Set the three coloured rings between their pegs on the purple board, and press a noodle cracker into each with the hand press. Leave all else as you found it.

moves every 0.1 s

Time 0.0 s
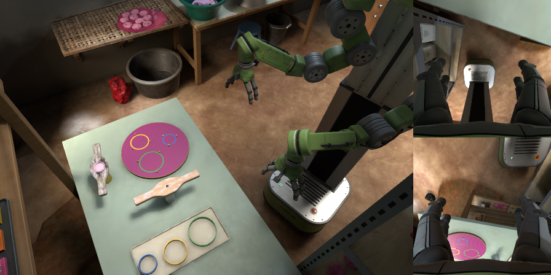C553 R539719483500600500570500429126t518426647i518574647m482574647r482426647e612682481 L571728371500600500429500571126t518574647i518426647m482426647r482574647e643680395

R501499500 L502499500t500499500i500501500m500501500r500499500
R493496490502495502500t500501501i500498501m500498501r500502501 L508495497496499504500t500497501i500505502m500505502r500495502
R481492476504487505500t500507502i500489503m500489503r500511503 L518489494489498511500t500493502i500511503m500511503r500489503
R472489465507480508500t500503500i500498500m500498500r500502500 L526484491484497516500t500498501i500503501m500503501r500497501
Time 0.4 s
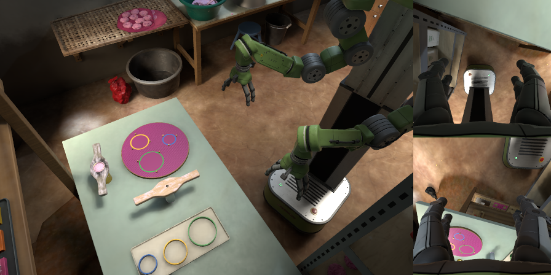C553 R534717476496600504578506438122t518430648i518568648m482568648r482432648e610682480 L575725369490599490428500570121t518569648i518433649m482433649r482567649e649684397

R470487462510476511500t500503499i500498499m500498499r500502499 L529482490482497517500t500495501i500508502m500508502r500492502
R470487462513474513500t500501499i500500498m500500498r500500498e487501487 L529482490482497516500t500502499i500496499m500496499r500504499
R471488463515474514500t500503499i500498499m500498499r500502499 L528483490482497516500t500496501i500506501m500506501r500494501
R471489465516474514500t500504499i500497499m500497499r500503499 L521486492486497512500t500502498i500496497m500496497r500504497
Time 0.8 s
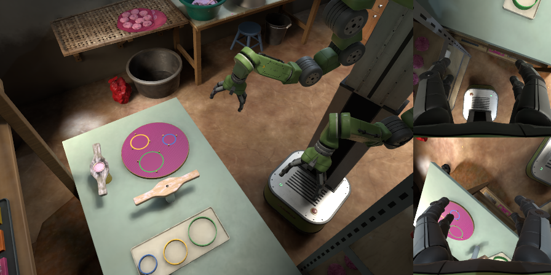C553 R521712461475595518592529473118t518433647i518567647m482567647r482433647e603682475 L586717365469589466425500567117t518568648i518435649m482435649r482565649e670694404

R472490466516475515500t500504500i500496500m500496500r500504500 L511493496493498506500t500496500i500503500m500503500r500497500
R473491467517475515500t500504500i500496500m500496500r500504500 Lt500503499i500494498m500494498r500506498
R474491468518476516500t500503500i500495500m500495500r500505500
R476491470519476516500t500503500i500495500m500495500r500505500 Lt500503499
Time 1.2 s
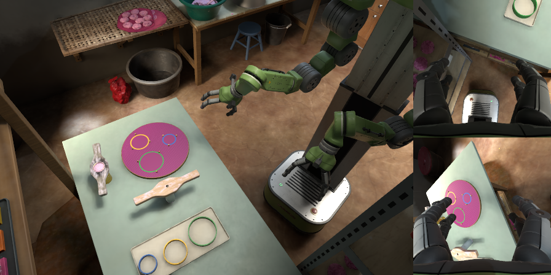C553 R508708448449582527586549514107t518438647i518561647m482561647r482439647e602685469 L587716364467586462425500566123t518570647i518431647m482431647r482569647e675696406

R477491472519477516500t500503500i500495500m500495500r500505500
R478492472519477516500t500503500i500495500m500495500r500505500
R478492473520478516500t500503500i500495500m500495500r500505500
R478493473520478516500t500503500i500495500m500495500r500505500
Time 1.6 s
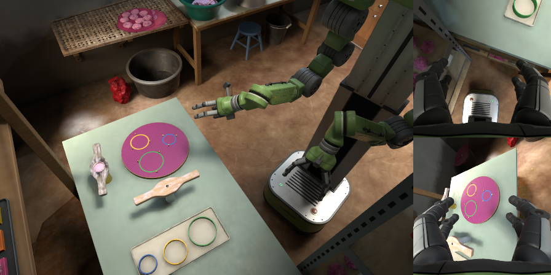C553 R498704436425560527564555554098t518442647i518556647m482556647r482444647e603689466 L587716364467586462425500566124t518570647i518430647m482430647r482570647e675696406

R478494474520478516500t500504500i500495500m500495500r500505500
R477494474521478516500i500495500m500495500r500505500
R477493475521478517500t500504500i500496500m500496500r500504500
R478493476521479517500t500504500i500496500m500496500r500504500
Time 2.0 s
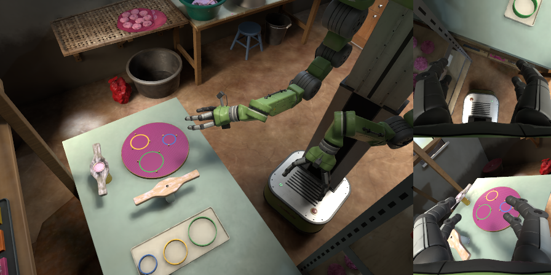C553 R488701425407535515531545584088t518446647i518550647m482550647r482450647e603693465 L587716364467587462425500566124t518570647i518430647m482430647r482570647e675696406

R478493476521479517500t500505500i500496500m500496500r500504500
R477494476522479516500t500504500i500495500m500495500r500505500
R477494477522479516500t500504500
R477493478522479516500t500504500i500496500m500496500r500504500
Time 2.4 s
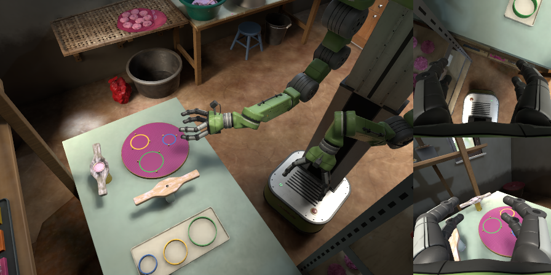C553 R478698414401511495497520598078t518451647i518546647m482546647r482454647e601695465 L587716364467587462425500566124t518570647i518430647m482430647r482570647e675696406

R477493477521478516500t500504500m500497500r500503500
R483494483516483512500t500504500
R492497493508491506500t500503500
Ri500496500m500496500r500504500
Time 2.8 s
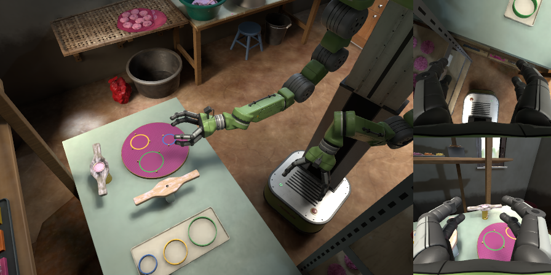C553 R471696408403500477477500597071t518456647i518544647m482543647r482457647e597696465 L587716364467587462425500566124t518570647i518430647m482430647r482570647e675696406

Rt500506500i500489499m500489499r500511499
R502499501t500501500i500499500m500501500r500499500
Ri500503500m500503500r500497500
hold
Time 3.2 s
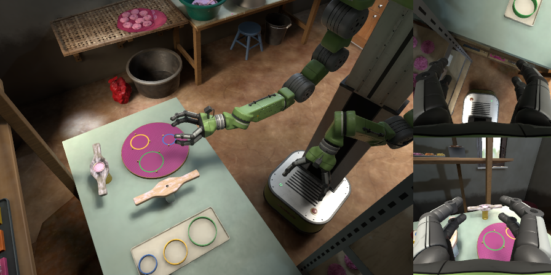C553 R472696408403500477477500597067t518458647i518541646m482541646r482459646e597696465 L587716364467587462425500566124t518570647i518430647m482430647r482570647e675696406

R501498501 L501499500
hold
R502498501
L502499501
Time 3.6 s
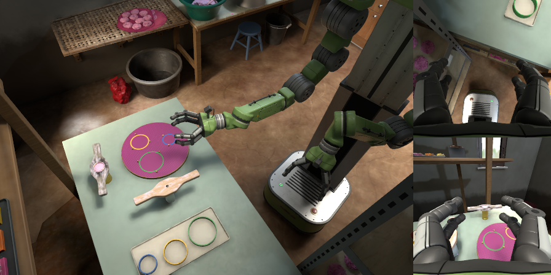C553 R472696408403500477477500597069t518457647i518543646m482542646r482458646e597696465 L587716364467587462425500566124t518570647i518430647m482430647r482570647e675696406

hold
B500500499
B503499494
B508499485
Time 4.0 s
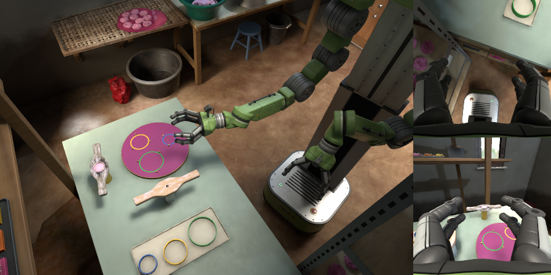C553 R471696410402500478478500598069t518457647i518543646m482542646r482458646e597696465 L586716365466586463425500567124t518570647i518430647m482430647r482570647e674696406

B514498474
B519496464
B524494454
B528494446
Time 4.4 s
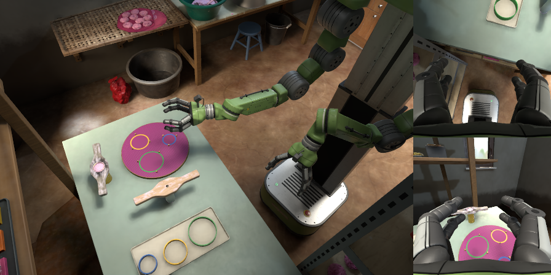C553 R459696428401500489489500599069t518457647i518543646m482542646r482458646e592696468 L568716370463586467433500574124t518570647i518430647m482430647r482570647e662696402

B532493438
B536492431
B539490425
B541490421
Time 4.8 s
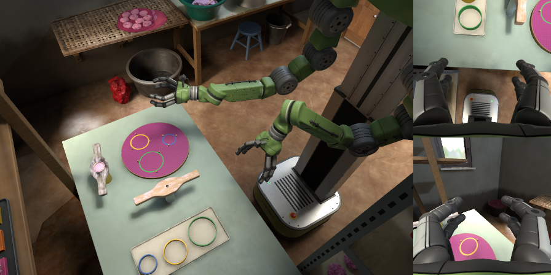C553 R444696463400500509509500600069t518457647i518543646m482542646r482458646e582696476 L539716384457587475450500586124t518570647i518430647m482430647r482570647e639696397

B542489419
B543489416
B543489417
B542489417
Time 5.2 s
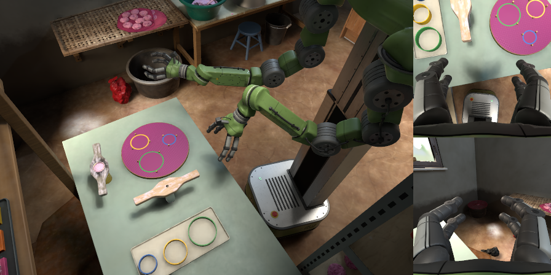C553 R435696509405500533533500595069t518457647i518543646m482542646r482458646e573696488 L508716410452587486472500596124t518570647i518430647m482430647r482570647e609696397

B541490419
B539491424
B537491429
B534492435
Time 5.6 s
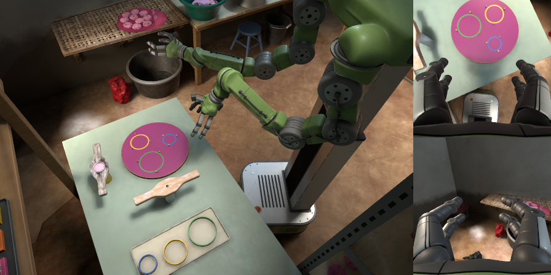C553 R437696551415500552552500585069t518457647i518543646m482542646r482458646e567696501 L487716438450587497493500600124t518570647i518430647m482430647r482570647e581696404

B530493442
B525495451
B521495459
B515497470
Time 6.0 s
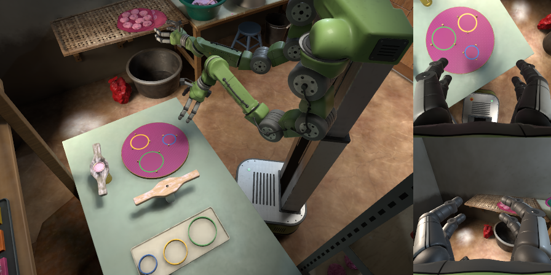C553 R442696577423500563563500577069t518457647i518543646m482542646r482458646e564696510 L477716458450587503507500600124t518570647i518430647m482430647r482570647e565696412

L502499498 B510498480
B505499491
hold
hold
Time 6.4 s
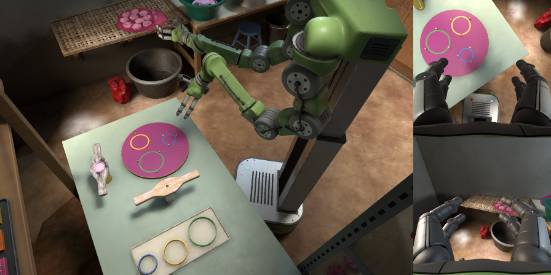C553 R444696581424500565565500576069t518457647i518543646m482542646r482458646e564696512 L475716462450587505509500600124t518570647i518430647m482430647r482570647e561696415

hold
hold
hold
L488479483505491505500
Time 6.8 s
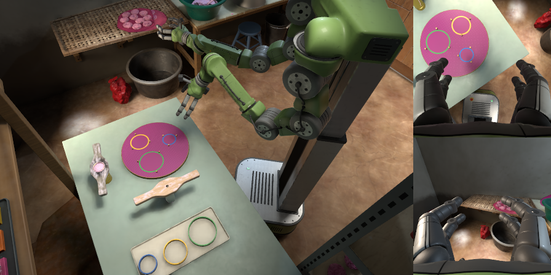C553 R444696581424500565565500576069t518457647i518543646m482542646r482458646e564696512 L475716461450586505508500600124t518570647i518430647m482430647r482570647e561696415

L477460465510481510500
L475456450512475512500
L478465442510473511500
L482473435509473509500
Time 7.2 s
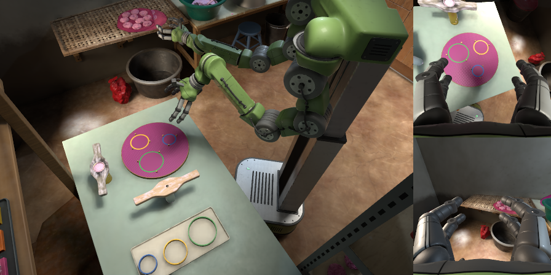C553 R444696581424500565565500576069t518457647i518543646m482542646r482458646e564696512 L464699440436577497475483595124t518570647i518430647m482430647r482570647e560695412

L485480432508473508500
L490486430506472507500
L494491429505472506500
L499497427504473505500
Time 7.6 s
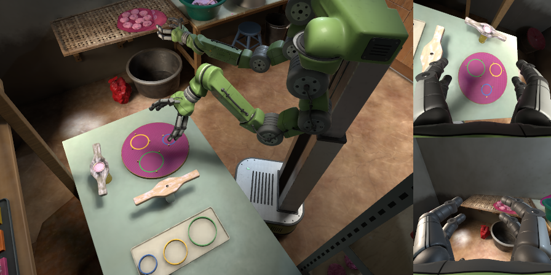C553 R444696581424500565565500576069t518457647i518543646m482542646r482458646e564696512 L460694411434572479444470577124t518570647i518430647m482430647r482570647e560696408

L504503427503473503500
L509509428502474501500
L514515430502474499500
L518521433502475497500
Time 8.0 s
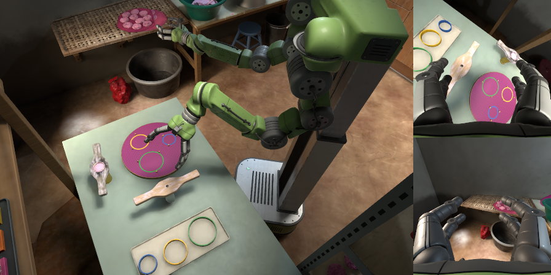C553 R444696581424500565565500576069t518457647i518543646m482542646r482458646e564696512 L464698381444573460420467550124t518570647i518430647m482430647r482570647e562697405

L521525436501476496500
L524531439501477494500
L528535442502478493500
L531540446502479491500
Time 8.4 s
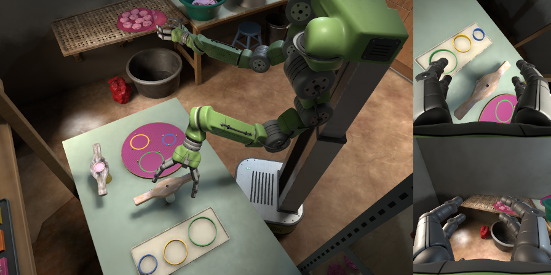C553 R444696581424500565565500576069t518457647i518543646m482542646r482458646e564696512 L475711356465578448406473521124t518570647i518430647m482430647r482570647e563699403

L532544451502480490500
L532548456503482488500
L533551460504484487500
L534556468505486486500
